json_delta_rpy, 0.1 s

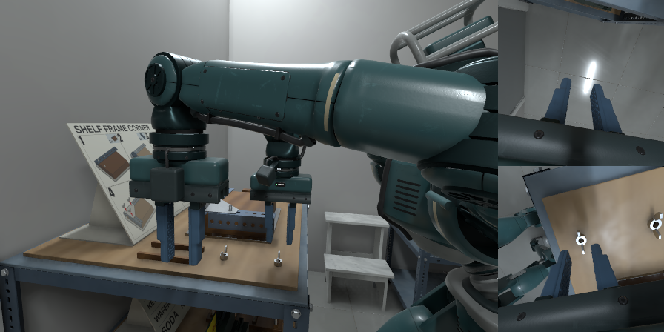R 377 151 918, 0 0 -100, 100 0 0, 27. L 485 361 969, 0 0 -100, -100 0 0, 27. Base. Camera 337 688 1133, 19 -97 -15, -98 -19 2

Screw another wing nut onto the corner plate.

{"right": {"position": {"x": 0.0, "y": 0.5, "z": -11.7}}}
